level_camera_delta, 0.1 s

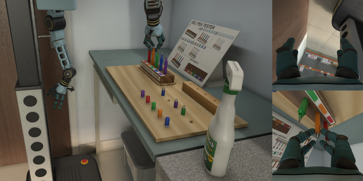R 107 263 1181, 15 91 40, -94 0 35, 12, tips 19 -13 132, 19 15 132, -19 13 131, -19 -13 131. L -499 680 1344, -51 86 -9, 55 25 -79, 112, tips 19 66 131, 19 -66 131, -19 -66 131, -19 66 131. Base. Camera 1323, 2 40 92, 100 -5 0

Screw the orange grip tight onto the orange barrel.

R501500500500500500499t500500500i500499500m500495500r500505500 L500500500500500500500r500500500 B500500500
